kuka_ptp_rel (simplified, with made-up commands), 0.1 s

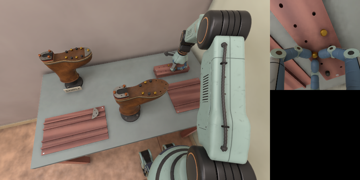R joints 22 52 77 5 43 35, 536 -223 39, 0 0 -100, 50 -87 0, 18, tips 0 -17 132, 14 8 132, -15 8 133. Torso joints 270. Base. Head -14 60. Camera 38 194 747, 49 -12 -86, -24 -97 0

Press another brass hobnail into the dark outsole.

PTP_REL {A1 0.00, A2 0.05, A3 0.00, A4 0.00, A5 -0.05, A6 0.00}
GRIP(18.0)
